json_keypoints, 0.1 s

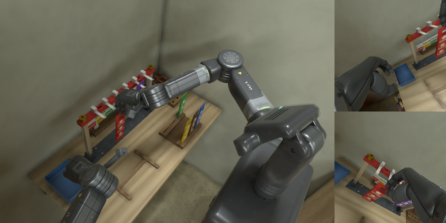R 544 -127 327, 18 0 -98, 98 0 18, 0, tips 15 40 124, 23 54 125, 7 53 125, -10 42 56, -22 42 51. L 460 147 323, 14 -17 -98, -99 -1 -14, 31, tips 15 -23 125, 24 -70 125, 6 -70 125, -10 -40 66, -22 -39 59. Base. Camera 70 386 1127, 32 -59 -74, -81 -58 11
{"right": {"points": [522.1, -126.2, 445.1, 533.8, -126.7, 325.3, 553.5, -126.8, 328.9], "thumb": [15.4, 40.5, 123.7], "index": [23.1, 53.6, 124.7], "middle": [7.0, 52.9, 124.8], "ring": [-9.8, 42.4, 55.8], "little": [-21.7, 41.7, 50.6]}, "left": {"points": [442.9, 167.5, 439.7, 434.2, 146.8, 319.1, 484.8, 147.2, 326.2], "thumb": [14.9, -23.5, 124.7], "index": [23.6, -69.6, 125.4], "middle": [5.8, -69.5, 125.2], "ring": [-9.8, -39.9, 65.8], "little": [-21.5, -38.9, 59.4]}, "base": [0.0, 0.0, 0.000]}

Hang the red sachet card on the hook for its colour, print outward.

{"right": {"points": [540.3, -89.0, 444.7, 553.7, -89.8, 325.1, 573.3, -89.8, 328.9], "thumb": [16.4, 52.8, 119.3], "index": [21.8, 47.6, 122.2], "middle": [6.0, 47.2, 122.3], "ring": [-9.9, 42.7, 55.8], "little": [-21.0, 40.9, 51.0]}, "left": {"points": [442.9, 168.0, 439.5, 434.2, 147.4, 318.9, 484.8, 147.7, 326.0], "thumb": [15.0, -23.5, 124.7], "index": [23.6, -69.7, 125.4], "middle": [5.8, -69.6, 125.1], "ring": [-9.9, -40.4, 65.9], "little": [-21.3, -38.9, 59.5]}, "base": [-0.1, 0.2, 0.000]}
